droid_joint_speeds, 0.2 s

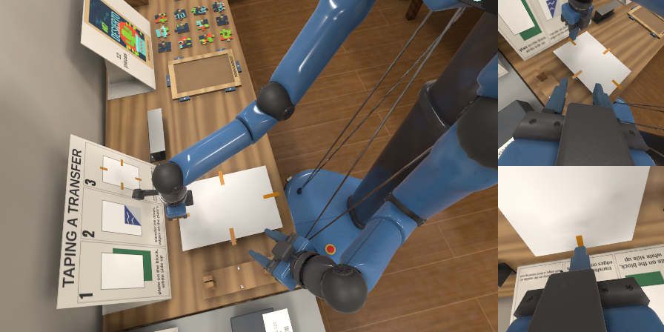R joints -28 39 55 -4 -86 -154, 627 55 64, 16 1 -99, -4 100 0, 0. L joints 32 -11 135 52 -105 -58, 407 223 197, 51 -57 -64, -75 -67 0, 50. Torso joints 692. Base. Camera 427 371 883, -3 -46 -89, -98 18 -6

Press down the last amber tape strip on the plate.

[0.00, 0.01, 0.00, 0.00, -0.01, 0.00, 1.00, 0.00, 0.00, -0.01, 0.00, 0.00, 0.00, 0.47, 0.000, 0.000, 0.000, 0.00]
